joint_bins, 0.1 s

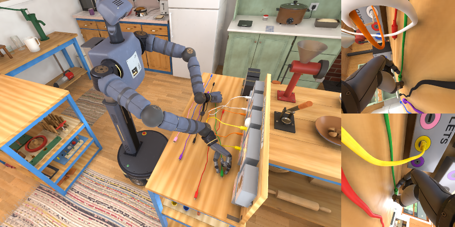R joints 80 26 -123 64 25 -68 56, 692 -364 871, 7 -82 -57, 100 7 3, 11, tips 13 28 124, 15 66 126, 6 43 74, -10 40 66, -21 39 60. L joints 76 9 -116 70 33 -99 66, 600 184 871, -8 81 -57, -99 -11 -3, 11, tips 13 -29 124, 15 -66 125, 7 -43 74, -10 -40 66, -21 -39 60. Torso joints 743. Base. Camera 621 -813 1691, -25 67 -70, 96 29 -7

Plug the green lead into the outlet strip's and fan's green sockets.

128 128 128 128 128 128 128 17 128 132 128 128 124 128 128 128 128 128 128 128 128 128 128 128 128 128 128 128 128 128 19 128 124 128 128 131 128 128 128 128 128 128 128 128 128 128 128 128 128 128
